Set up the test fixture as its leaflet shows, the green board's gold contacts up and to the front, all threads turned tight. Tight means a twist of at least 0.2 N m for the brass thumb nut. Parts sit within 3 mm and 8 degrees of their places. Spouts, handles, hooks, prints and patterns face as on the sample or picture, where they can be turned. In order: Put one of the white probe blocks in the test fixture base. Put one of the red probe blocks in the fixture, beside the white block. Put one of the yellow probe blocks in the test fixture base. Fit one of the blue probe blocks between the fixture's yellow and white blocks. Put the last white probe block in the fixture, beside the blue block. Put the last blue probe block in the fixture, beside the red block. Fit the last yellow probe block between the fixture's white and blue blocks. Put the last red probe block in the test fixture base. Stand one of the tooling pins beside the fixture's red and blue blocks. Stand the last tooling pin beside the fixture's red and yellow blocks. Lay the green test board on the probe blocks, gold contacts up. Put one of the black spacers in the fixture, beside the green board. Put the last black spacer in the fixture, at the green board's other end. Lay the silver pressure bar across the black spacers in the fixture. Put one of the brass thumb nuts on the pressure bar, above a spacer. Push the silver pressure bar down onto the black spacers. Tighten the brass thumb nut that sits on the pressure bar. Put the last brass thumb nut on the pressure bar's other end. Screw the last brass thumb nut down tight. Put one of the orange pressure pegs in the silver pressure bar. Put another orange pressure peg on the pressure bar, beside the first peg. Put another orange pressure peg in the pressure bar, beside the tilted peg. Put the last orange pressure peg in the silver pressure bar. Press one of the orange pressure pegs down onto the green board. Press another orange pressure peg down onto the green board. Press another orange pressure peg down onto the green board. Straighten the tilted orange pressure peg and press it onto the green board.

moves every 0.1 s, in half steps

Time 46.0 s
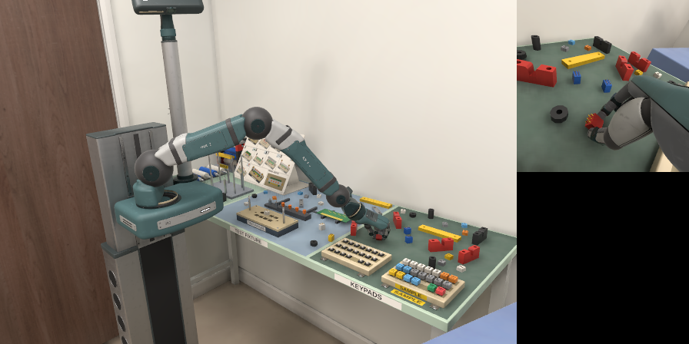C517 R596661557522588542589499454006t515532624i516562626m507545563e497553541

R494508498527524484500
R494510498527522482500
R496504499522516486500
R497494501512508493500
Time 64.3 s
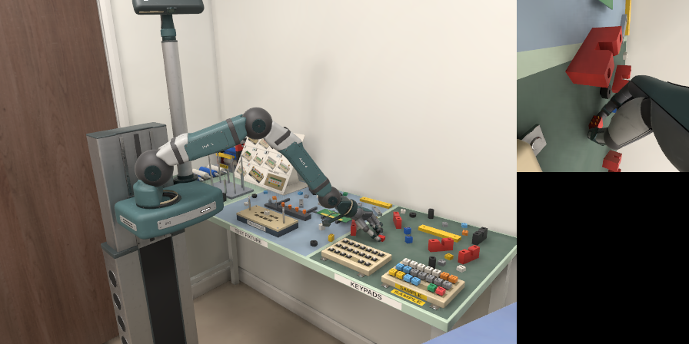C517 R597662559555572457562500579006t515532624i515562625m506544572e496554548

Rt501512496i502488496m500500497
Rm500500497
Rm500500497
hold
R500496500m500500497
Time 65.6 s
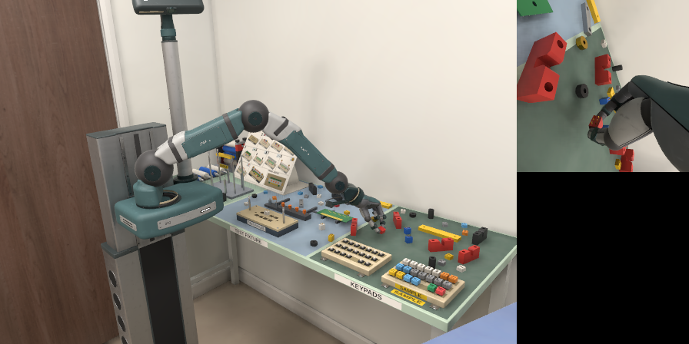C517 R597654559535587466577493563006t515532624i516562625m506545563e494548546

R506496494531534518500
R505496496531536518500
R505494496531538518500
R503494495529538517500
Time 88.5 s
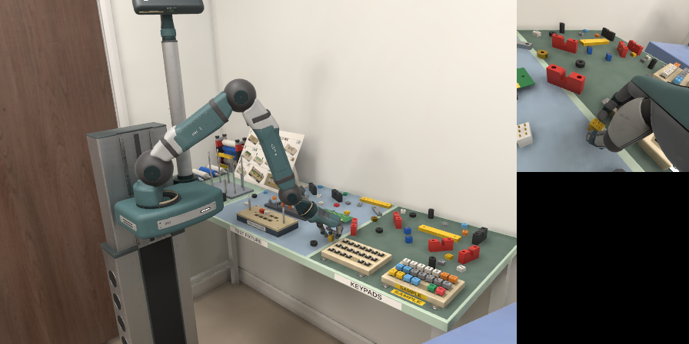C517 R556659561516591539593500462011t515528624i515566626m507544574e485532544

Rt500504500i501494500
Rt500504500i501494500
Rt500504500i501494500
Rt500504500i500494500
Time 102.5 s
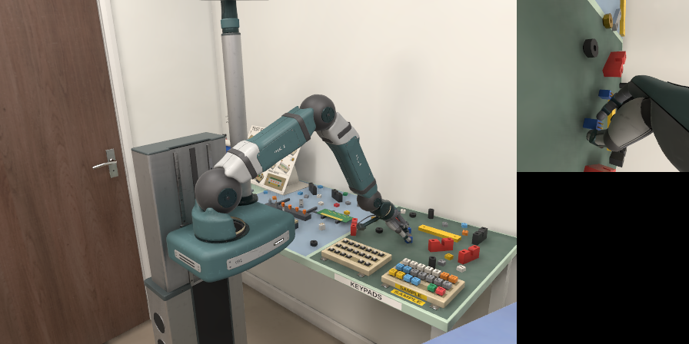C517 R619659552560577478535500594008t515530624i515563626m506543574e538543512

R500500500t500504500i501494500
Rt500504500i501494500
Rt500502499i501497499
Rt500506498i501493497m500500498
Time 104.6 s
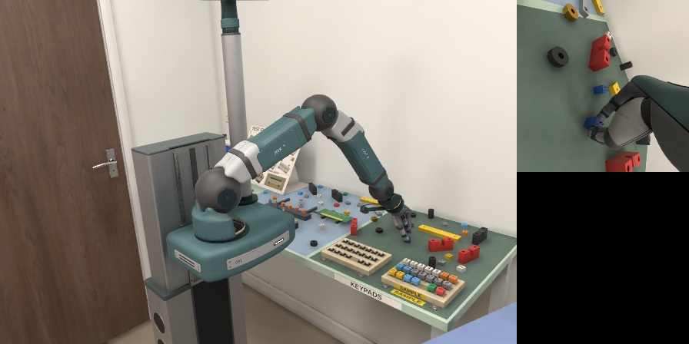C517 R619659552527594479561500579003t515534624i516558626m507545563e539543510

R503502499517530518500
R501502498516530516500
R502502497517530514500
R502502497517530514500
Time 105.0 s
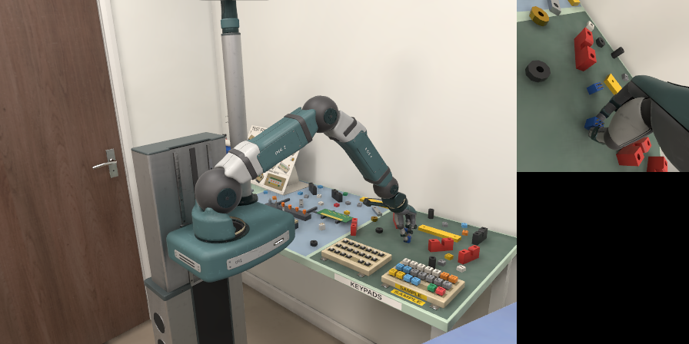C517 R619660552509599488578500562003t515534624i516558626m507545563e540544509

R499504497518530512500
R499504497518530512500
R499504497519530511500
R499504497521530509500
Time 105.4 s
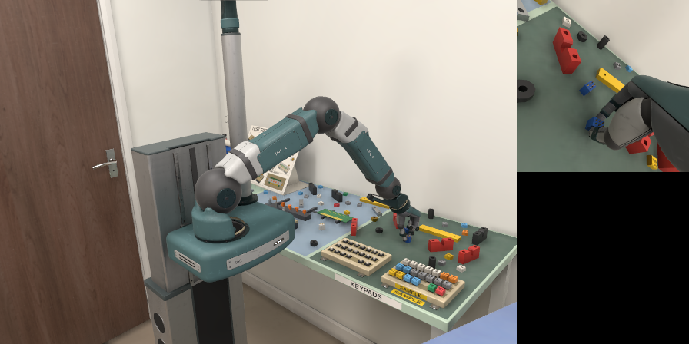C517 R619660552499600501590500543002t514534624i516558626m507545563e540544509

R499504497519530508500
R499502497520528506500
R499490497512518503500
R498474499
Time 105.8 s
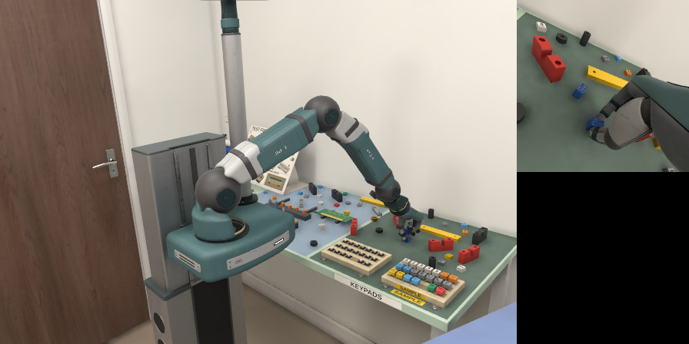C517 R619659552496599514597500526003t515534624i516558626m507545563e540543508

R488454499500498500500
R472438496498496499500
R447440489495490497500
R425452486492486497500
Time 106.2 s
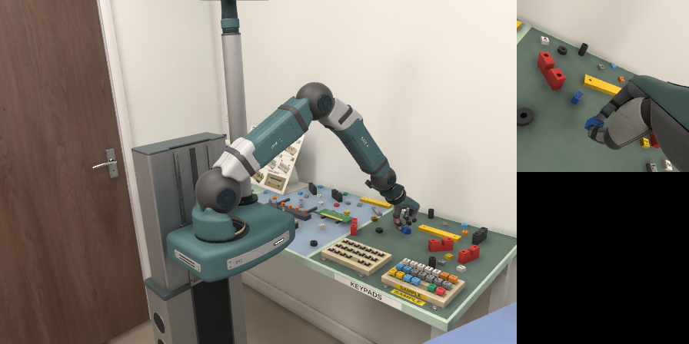C517 R615650551497599514596500527003t515534624i516558626m507545563e534532505

R412472485491484499500
R406486483491484499500
R404494482492482497500
R405498485492482497500
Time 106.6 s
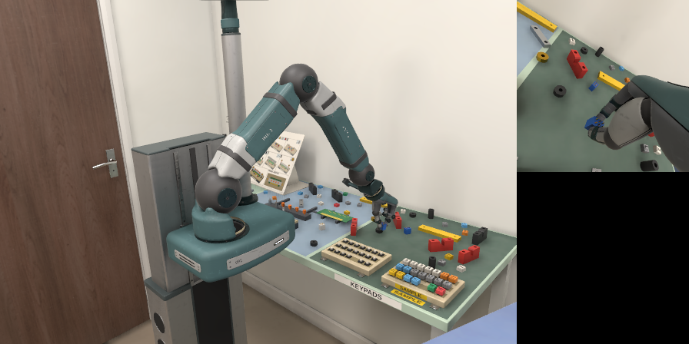C517 R596644547498600507592499538003t516534624i516558626m507545563e524521503

R409500485492482497500
R420500487492484497500
R439500491494488498500
R461500493496492499500
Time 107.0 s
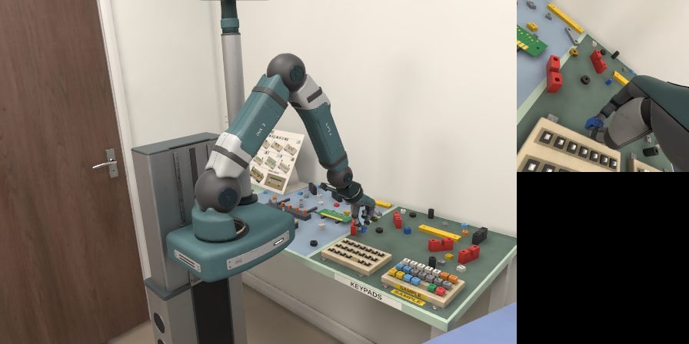C517 R577644543500600502586499550003t516534624i516558626m507545563e517515502

R481500499497496501500
hold
hold
R500500500
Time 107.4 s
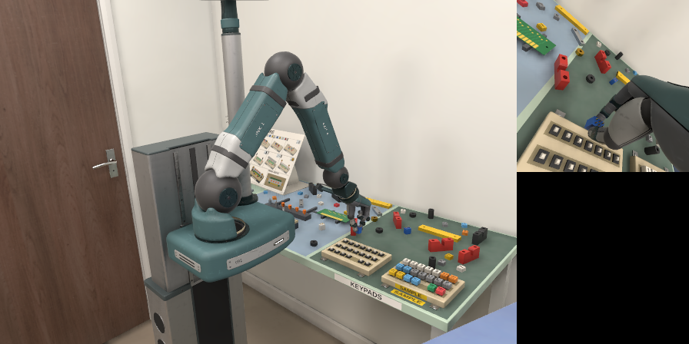C517 R575644543500600501585500552003t516534624i516558626m507545563e516514502

hold
R498500499500500500500 B494500500
B485500501
B474500501
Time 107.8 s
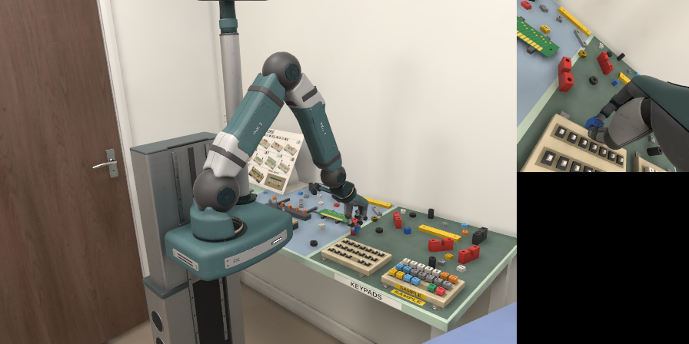C517 R572644546500600501585500552003t516534624i516558626m507545563e514514504

B463500500
B454500500
B446500500
B440500500
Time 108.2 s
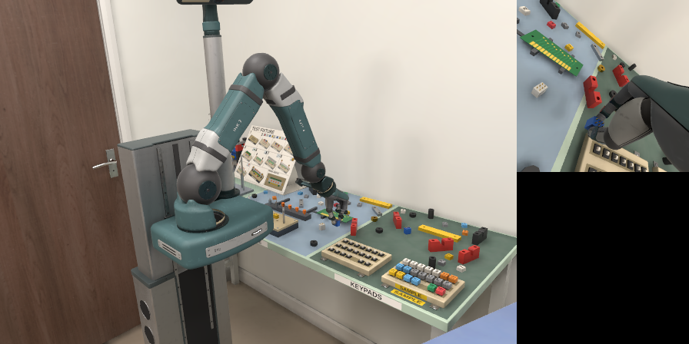C517 R558644561500600501585500552003t516534624i516558626m507545563e502514518

B435500500
B433500501
B432500501
B433500501
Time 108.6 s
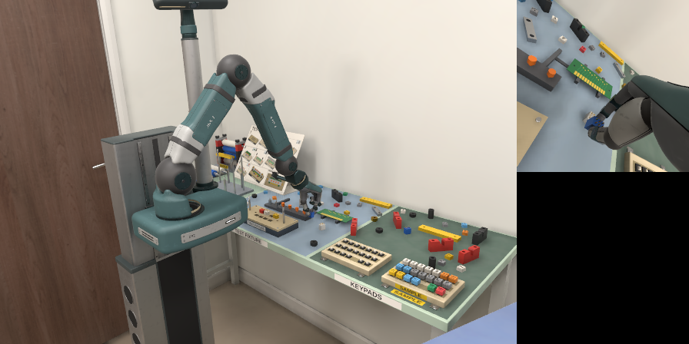C517 R541644580500600501585500552003t516534624i516558626m507545563e482514539

B436500501
B440500500
B447500500
B455500500
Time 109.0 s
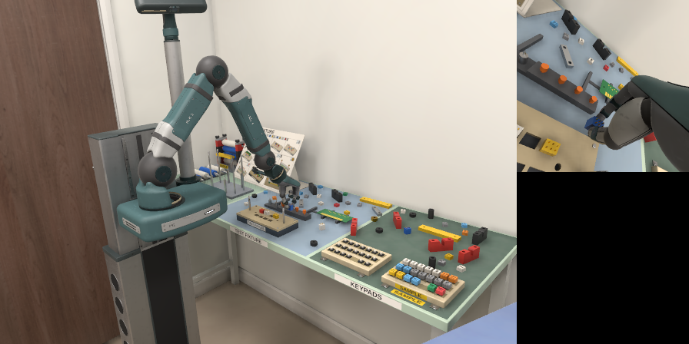C517 R523644599500600500585500552003t516534624i516558626m507545563e465514558

B464500501
B474500501
B485500500
hold
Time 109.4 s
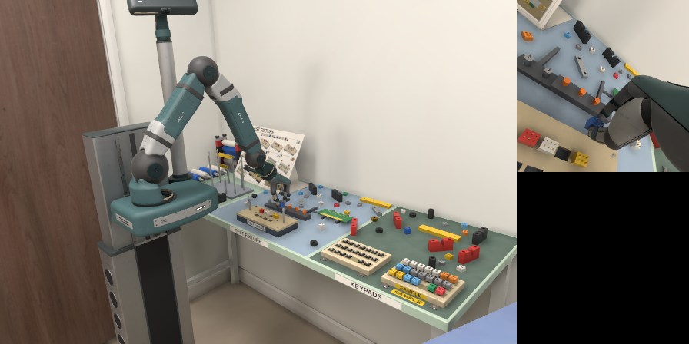C517 R515644608500600500585500553003t516534624i516558626m507545563e457514566

hold
hold
hold
Rt502508498i502489496
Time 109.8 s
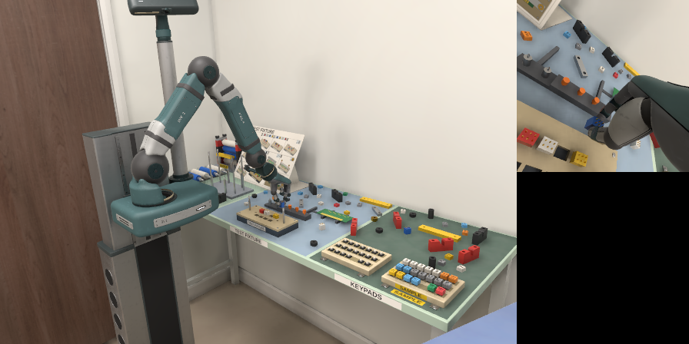C517 R515644608500600501585500552003t516534624i516558626m507545563e457514566

hold
hold
R488500497500498500500
R474502492499496497500
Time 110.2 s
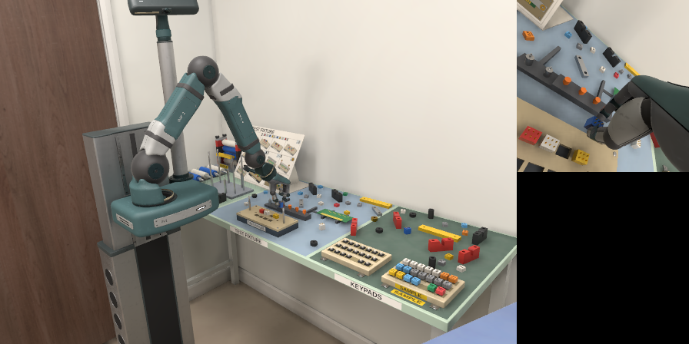C517 R514644607500600500585500553003t517533624i516557625m507545563e456514566

R457508486498492496500
R449512483498490496500
R463524487
R480534494
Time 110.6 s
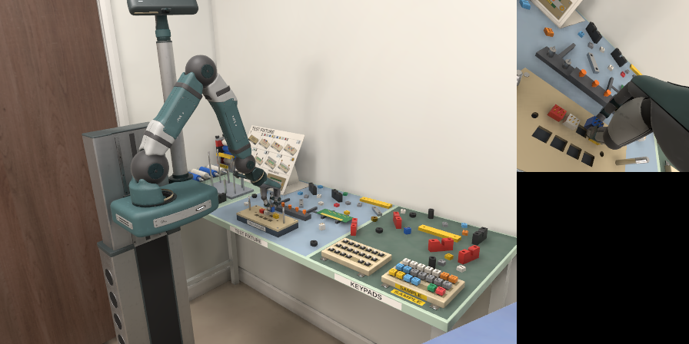C517 R505648604503600499582498557003t517533624i516557625m507545563e455513567

R494530498500498500500
R498522499
R500516500t499510498i501491497
R500514500
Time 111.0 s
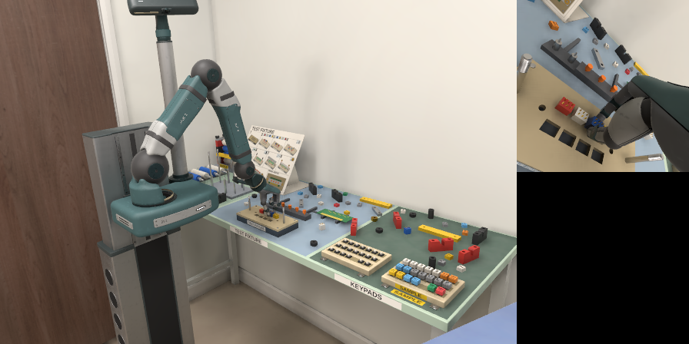C517 R505652604503600499582498558003t517533624i516557625m507545563e459517569

hold
hold
Rt500507498i501493498
Rt500502499i500497499
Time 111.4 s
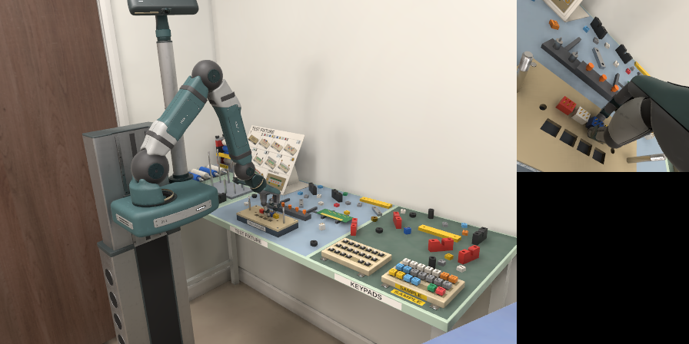C517 R505653604503600499582498558003t516533625i516558625m507545563e459517570

Rt500499500i500501500
Rt500497500i500503500
Rt500496500i499503500
hold
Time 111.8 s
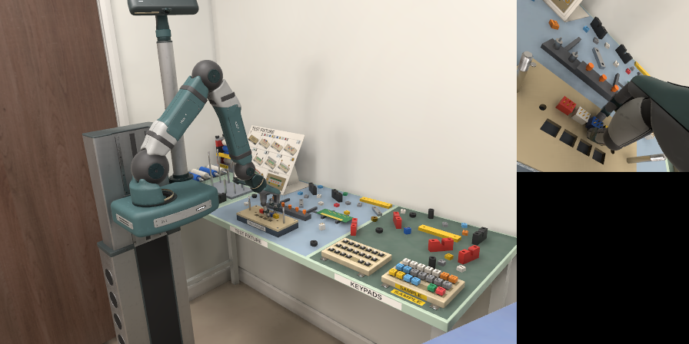C517 R505653604503600499582498558006t516531624i516561626m507545563e459517570

Ri500501500
Rt500498500
hold
Rt501498501
R500496500
R500482500
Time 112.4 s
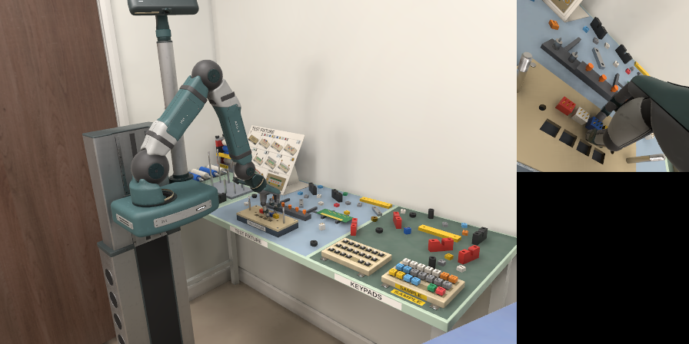C517 R505653604503600499582499558010t516528625i516562626m507545562e459517569

R501466498501502498500t500501500i500501500m500500502
R511448495504508501500m500497504
R522440488511518502500t499502499i500501500m500499507
R535452483515526503500m500500504
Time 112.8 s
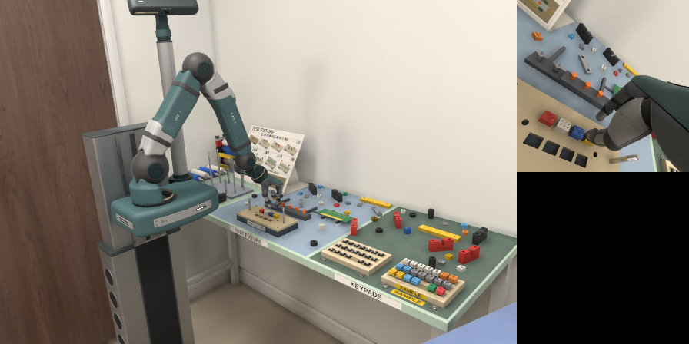C517 R507643603502600503585497552008t516529625i516563626m507543567e453511564

R543470478518530502500m500500503
R547484476519532503500m499501504
R547488473519534503500
R544492469521534502500m500501503
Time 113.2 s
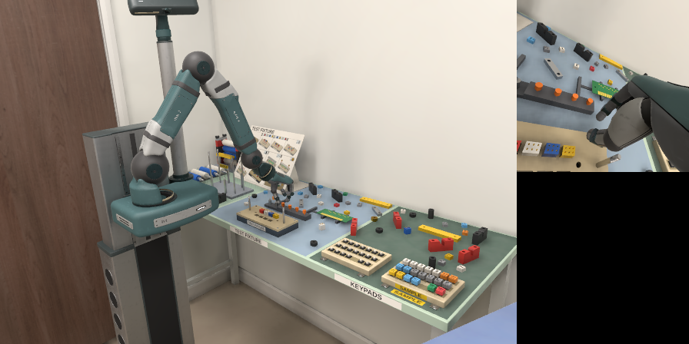C517 R518638599502598518596493527008t516530624i516563626m506544572e454510560

R542494466521534502500m500500502
R543498461521534502500
R542500458520532499500m500500501
R543502461522532500500m500500501
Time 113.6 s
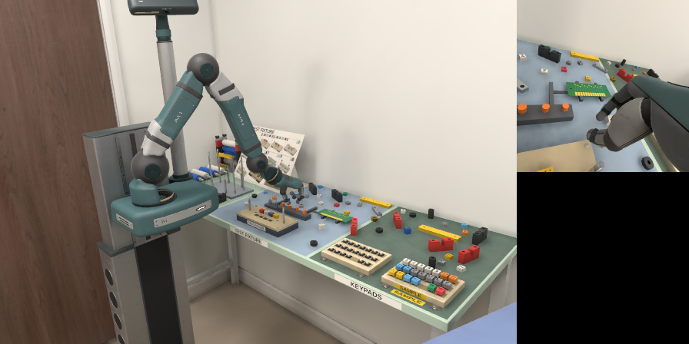C517 R527638592507595532600492502008t516530624i516563626m506544573e458512557

R543502464522532500500
R545504465522532500500
R546506463523532498500
R545510465524530499500
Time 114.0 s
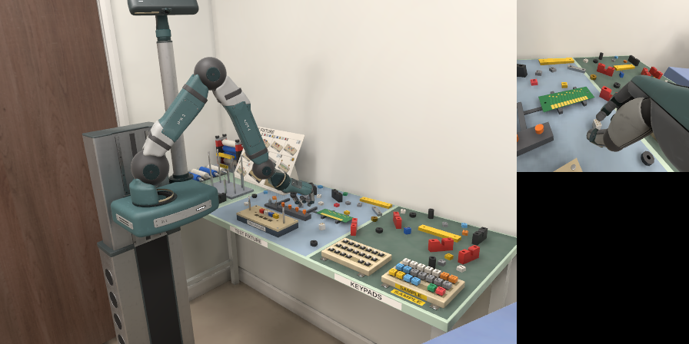C517 R537639585516588545597494477008t516530624i516563626m506544574e463515555

R545512465524530499500
R544514467523528498500
R542514470521526497500
R531510475517520497500
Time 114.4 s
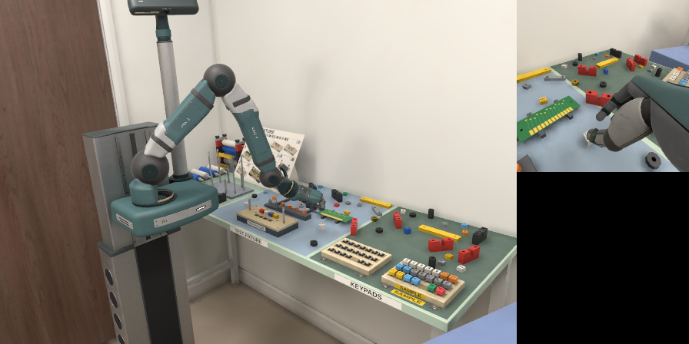C517 R546641580527579555591499458008t516530624i516563626m506544574e470520553

R521508483511514498500
R509504489506506499500
R503500495
hold
R500498500500500500500
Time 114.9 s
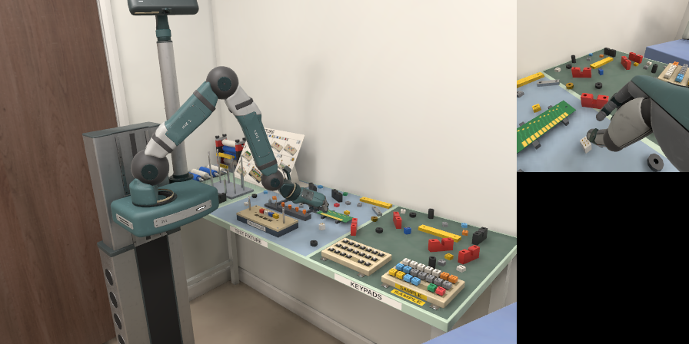C517 R548642578529577556589500454008t516530624i516563626m506544574e472522552

R500502500t499494500i499506500
R503512507t499492500i499508500
R507524514500498500500
R512544522500496500500t500497500i500504500
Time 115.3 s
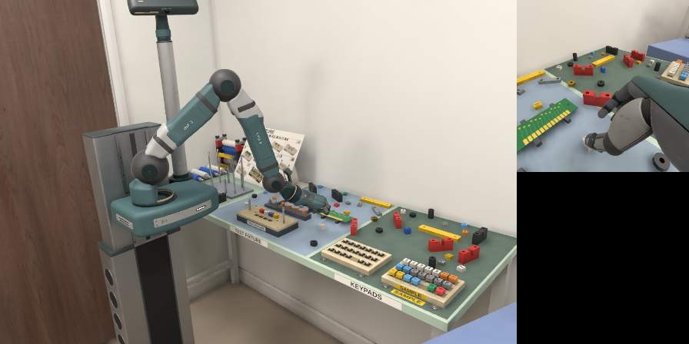C517 R549645580529577557589500455019t515523624i515570626m506544574e474524553

R514556526500496500500
R508556520
R503546509
R501536503
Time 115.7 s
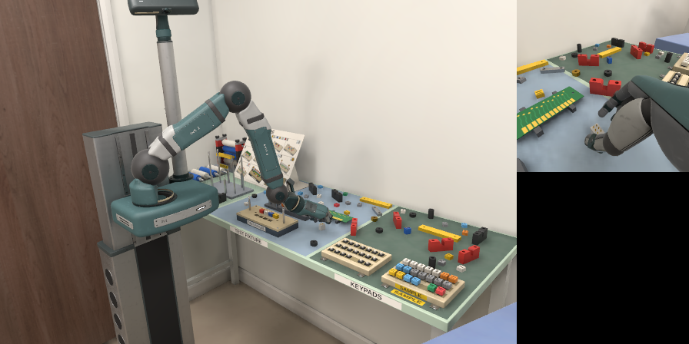C517 R551656584527577558590500456020t515522624i515571626m506544574e481534556

R500528500500500500500
R500514500
hold
hold
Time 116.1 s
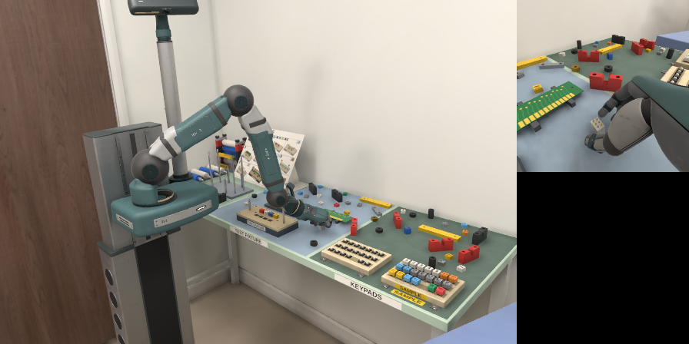C517 R551659584527577558590500457020t515522624i515571626m506544574e483537557

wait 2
R501500498t500506500i500494500
R501500498499500497500
Ri500494500
R500500500t500504500i500494500
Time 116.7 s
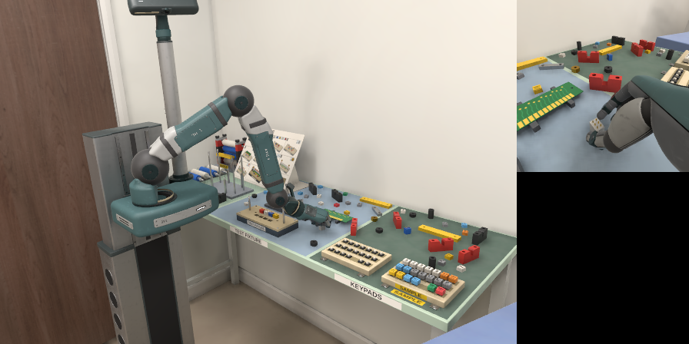C517 R551659584528577557590499457012t515528624i515566626m506544574e483537557

Rt500504500i500494500
Ri500493500
Rt500504500i501493500
Rt500504500i501493499
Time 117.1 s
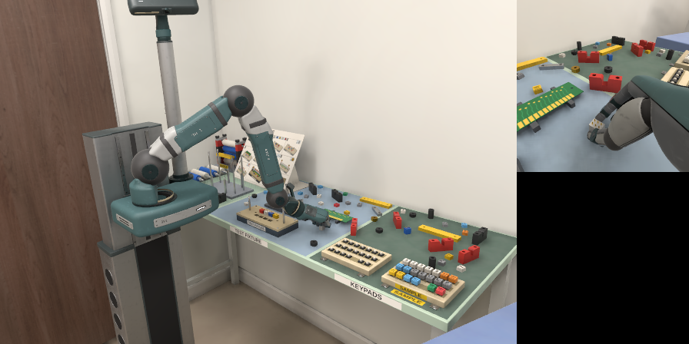C517 R551659584528577558590499457006t515531624i515560626m506544574e483537557

Rt501502500i501496499
Rt501506498i501493497m500500498
Rt501510497i502490496m500500497
Rt501511496i502490496m500500497
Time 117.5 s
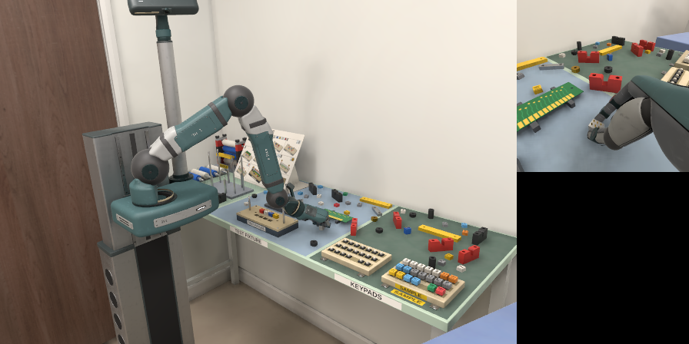C517 R551659584528577558590499457004t515532624i516557625m506544572e483537557

Rt501511497i501489497m500500497
Rm500500497
Rm500500497
Ri502489496m500500497
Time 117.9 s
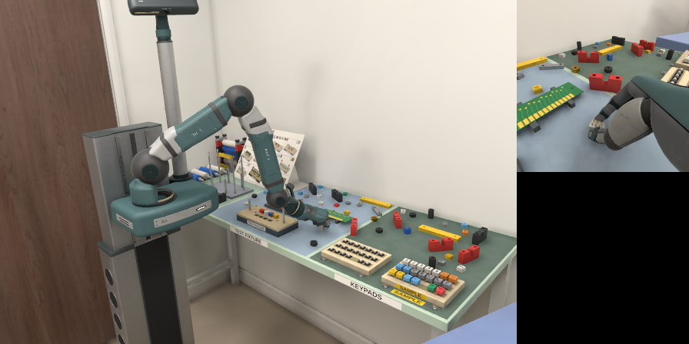C517 R551659584528577558590499457003t514532624i516557626m506544569e483537557

hold
Rt502510497m500500497
hold
R500500500m500500497
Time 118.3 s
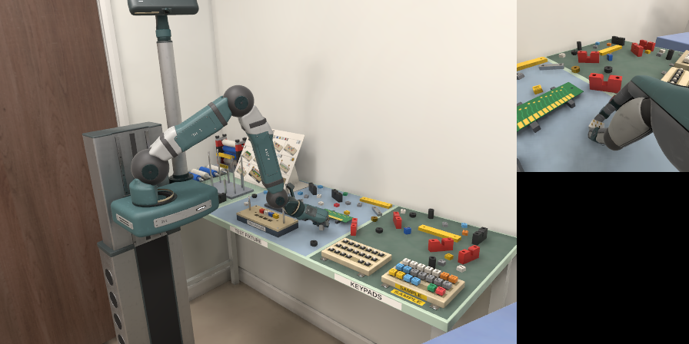C517 R551659584528577558590499457003t514532624i516556626m506544565e483537557

R500502500497498501500
R502500501487492506500
R502498501476484511500
R503498502472478513500
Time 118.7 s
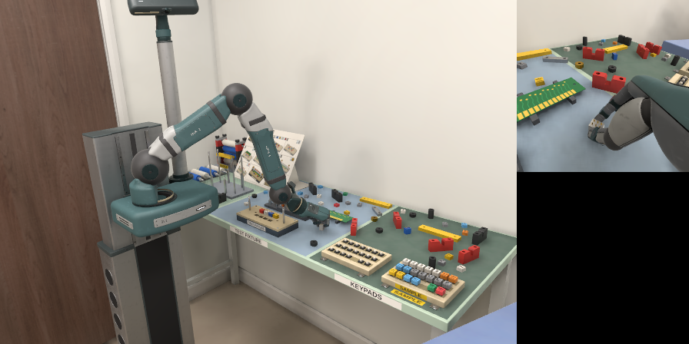C517 R551659584522583552593499463003t515532624i516557626m506544564e482536557

R503498502472476510500
R502500501473476508500
R502500501474476507500
R501500503475474505500
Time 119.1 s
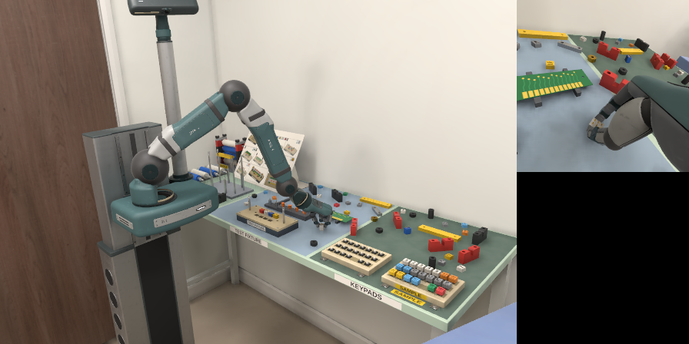C517 R551659584507593535598499482003t516532624i516556626m506544564e480533557

R501500503476474503500
R501502503476474503500
R501502503477474502500
R501502503478474500500
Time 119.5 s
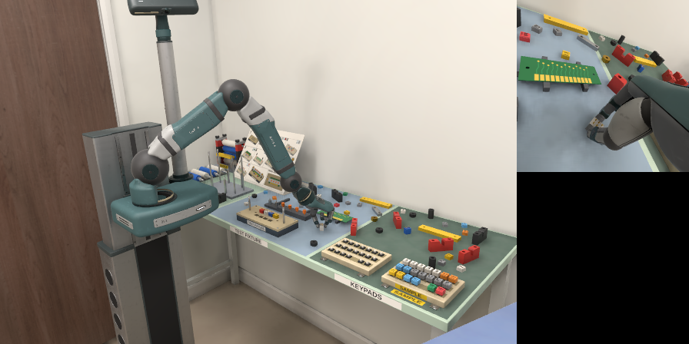C517 R551659584500598520600499502003t517532624i516556626m506544564e480533557

R501502503478474500500
R499502502479472498500
R499504502481472497500
R499504502481472497500
